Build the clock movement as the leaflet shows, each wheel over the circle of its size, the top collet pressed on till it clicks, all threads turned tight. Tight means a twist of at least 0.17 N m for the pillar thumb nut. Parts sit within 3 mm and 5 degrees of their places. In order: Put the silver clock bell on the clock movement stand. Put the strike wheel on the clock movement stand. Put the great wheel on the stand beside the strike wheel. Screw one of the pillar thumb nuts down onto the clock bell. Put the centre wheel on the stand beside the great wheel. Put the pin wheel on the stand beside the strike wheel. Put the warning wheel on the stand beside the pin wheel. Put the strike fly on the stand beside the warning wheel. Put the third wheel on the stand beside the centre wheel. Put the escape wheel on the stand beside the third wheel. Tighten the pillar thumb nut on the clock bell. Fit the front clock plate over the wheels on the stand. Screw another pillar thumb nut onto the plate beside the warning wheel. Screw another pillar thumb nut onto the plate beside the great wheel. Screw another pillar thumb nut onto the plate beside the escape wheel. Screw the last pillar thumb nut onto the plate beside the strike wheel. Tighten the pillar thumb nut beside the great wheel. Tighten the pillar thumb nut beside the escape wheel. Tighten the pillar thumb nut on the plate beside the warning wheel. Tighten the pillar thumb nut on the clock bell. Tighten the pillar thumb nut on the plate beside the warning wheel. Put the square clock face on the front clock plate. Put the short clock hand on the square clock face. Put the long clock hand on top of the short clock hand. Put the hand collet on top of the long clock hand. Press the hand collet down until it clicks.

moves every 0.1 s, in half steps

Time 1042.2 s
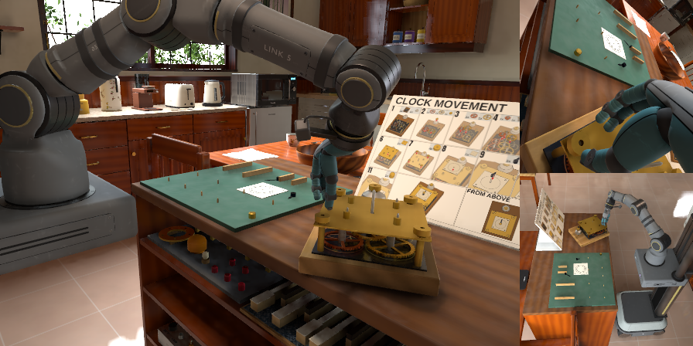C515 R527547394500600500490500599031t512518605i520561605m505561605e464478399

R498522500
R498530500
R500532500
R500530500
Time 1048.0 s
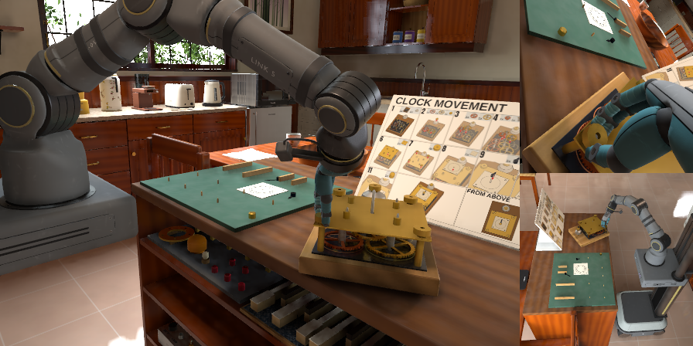C515 R527554394500600500513500599015t511523604i521551605m508550605e463476400

hold
hold
hold
R498498502
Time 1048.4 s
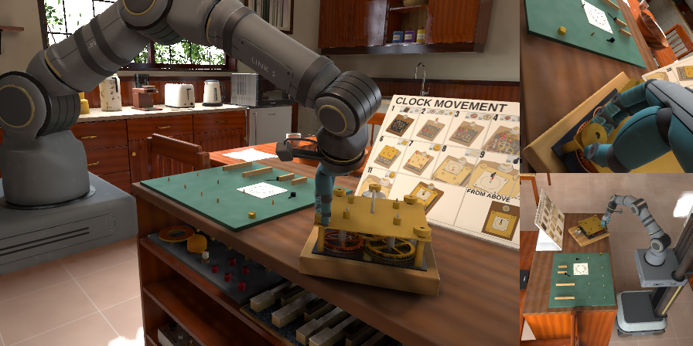C515 R527554394500600500513500599015t513523604i521551605m508550605e463476400

Rt505521493i498491497m497490496
Rt501504499i500498499m499498499
Rt500499500i500501500m500501500
Rt500499500i500501500m501502500
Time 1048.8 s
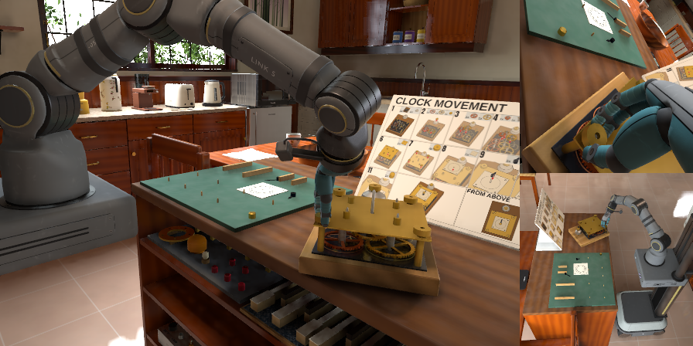C515 R527554394500600500513500599018t513521604i521553605m507551605e463476400

Rt500499500i500502500m501502500
Rt500498500i500502500m501502500
Rt500494500i500507500m501510500
Ri499507500m499511499
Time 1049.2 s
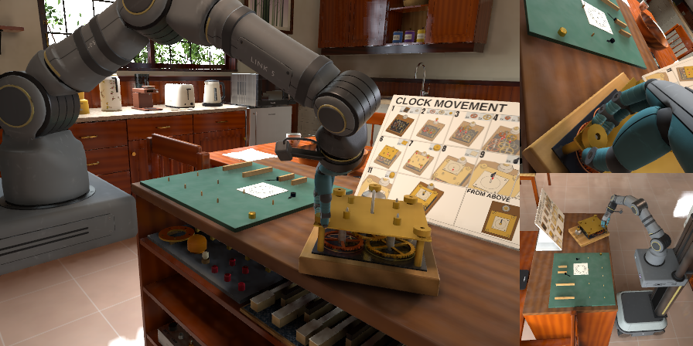C515 R527554394500600500513500599024t512519604i521556605m508554605e463476400

R500500500t500498500i499505500m498509500
Rm497503500
Rm498499500
hold
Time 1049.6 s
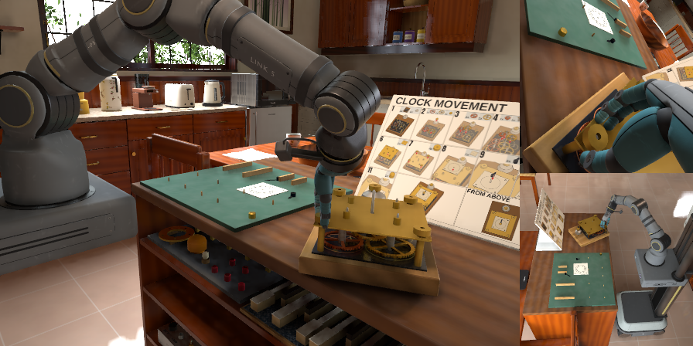C515 R527554394500600500513500599033t512517604i520561605m506562605e463476400

Rt500501500
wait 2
R500500502500494500500
R498500502500490500500
R498500502500484500500
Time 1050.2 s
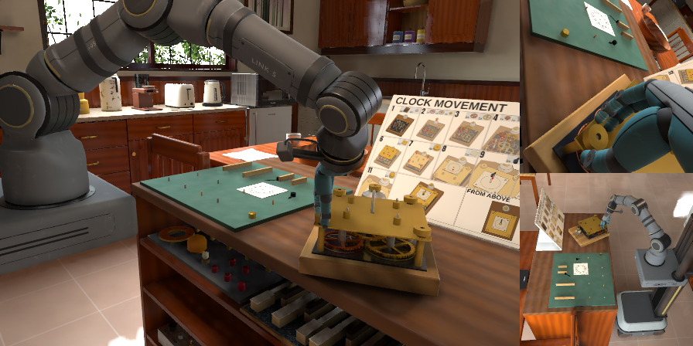C515 R527554394500600500511500599031t512517604i520561605m506561605e463477399

R498500502498484502500
R500498502498488500500
hold
hold
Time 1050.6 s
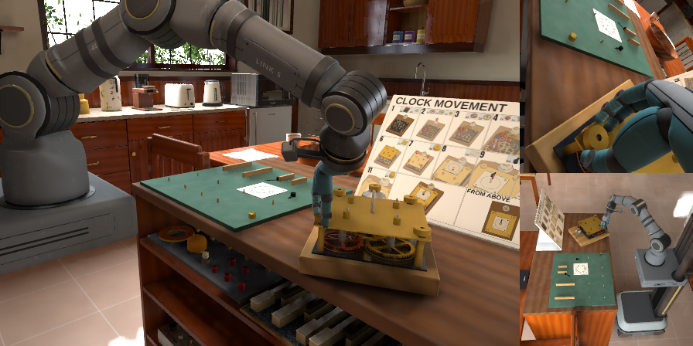C515 R527554394500600500504500600031t512517604i520561605m506561605e464478399

hold
R500500500t500503500i500498500m500498500
R502500498t500505500i500495500m500496500
hold
Rt500505500i500495500m500496500
Rt500499500i500495500m500496500
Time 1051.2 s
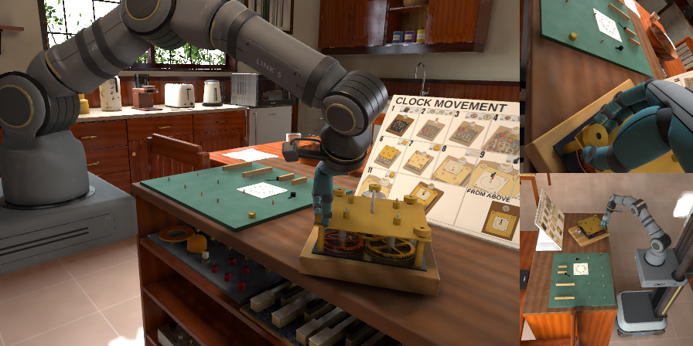C515 R527554394500600500504500600023t513521605i520556605m506557605e464478399

R500500502i500495500m500496500
Ri499500500m500496500
Rm500496501
Rm500496501
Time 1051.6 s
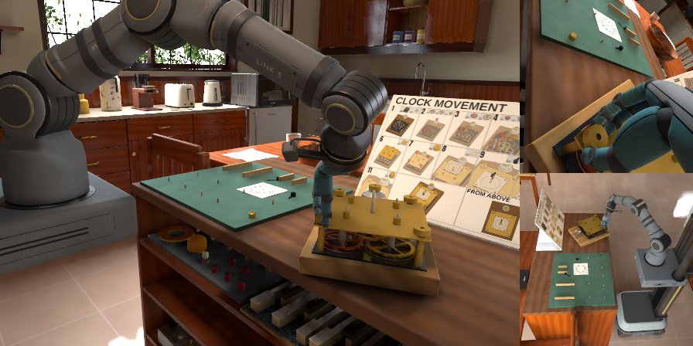C515 R527554394500600500504500600021t513520605i520554605m506553605e464478399

Rm500495500
Rt500502500i500499500m500499500
Rt501515497i500493499m499494497
Rt501513497i500495498m499496497
Rt501505499i500501500m500502499
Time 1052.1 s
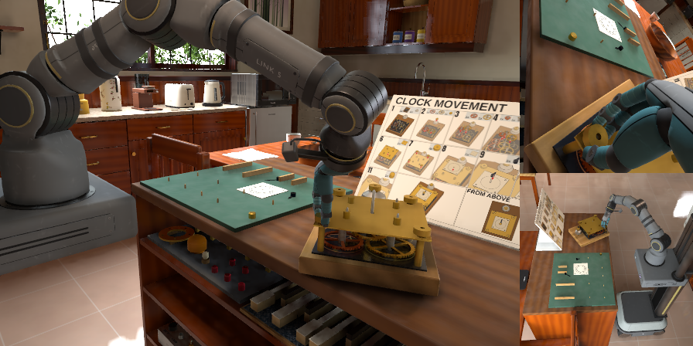C515 R527554394500600500504500600017t513522604i520553605m505550605e464478399

Rt500497500i500507500m500510500
Rt500494500i500509500m500512500
Rt500493500i500509500m500510500
Rt500495500i500505500
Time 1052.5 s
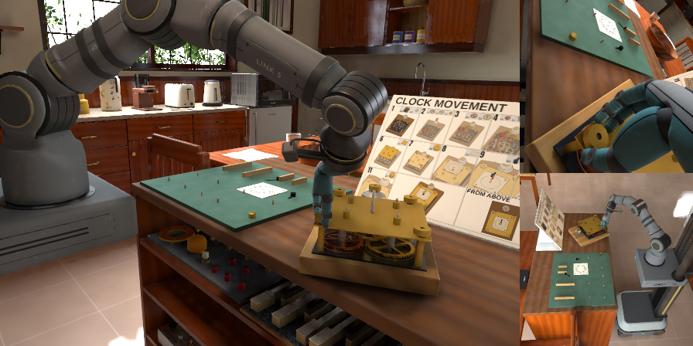C515 R527554394500600500504500600031t513518604i520561605m505561605e464478399

Rt500498500
hold
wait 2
R500482500
R500466500
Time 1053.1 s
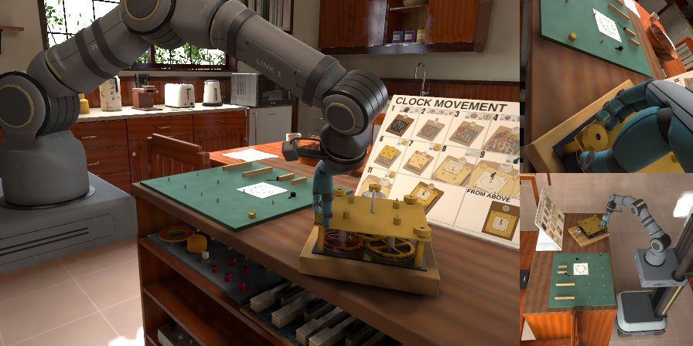C515 R527553394500600500504500600035t512516604i520563605m505563605e464478399

R500450500
R500448500
R500460502
R500478502502500500500
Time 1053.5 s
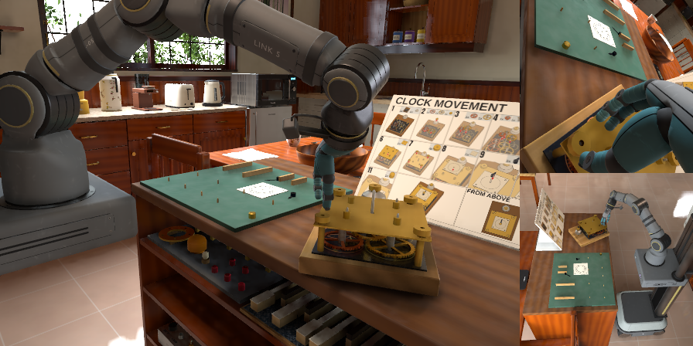C515 R527546394500600499504501600035t512516604i520563605m505563605e462475399

hold
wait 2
Rt500498500i500502500m500502500
Rt500492500i500508500m500508500
Rt500487500i500513500m500513500
